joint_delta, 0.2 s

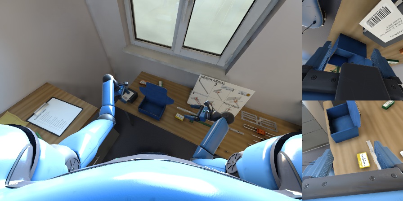R joints 37 -2 114 57 -104 106, 449 -268 214, 47 67 -58, 82 -57 0, 94. L joints 11 32 68 25 -106 79, 605 230 152, -4 -42 -91, 100 -9 0, 94. Torso joints 660. Base. Camera 100 3 874, 55 1 -83, 3 -100 0

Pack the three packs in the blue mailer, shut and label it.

R499501499500500500500 L500501498500501500500 B533511489
